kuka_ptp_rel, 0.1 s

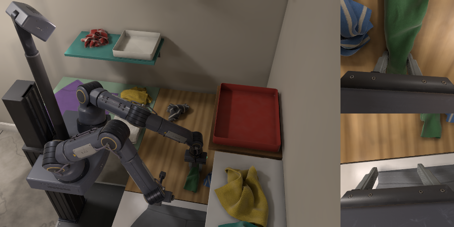R joints -11 57 -32 97 -124 -46 39, 488 -156 840, 3 50 -87, 100 -5 0, 91. L joints -29 93 -57 54 -131 -55 78, 622 80 765, 3 0 -100, -100 6 -3, 40. Torso joints 567. Base. Camera 681 -927 2154, -13 70 -70, 99 16 -2

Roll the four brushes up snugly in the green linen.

L: PTP_REL {A1 0.05, A2 0.04, A3 -0.05, A4 -0.13, A5 -0.06, A6 -0.16, A7 0.07}
L: GRIP(36.8)
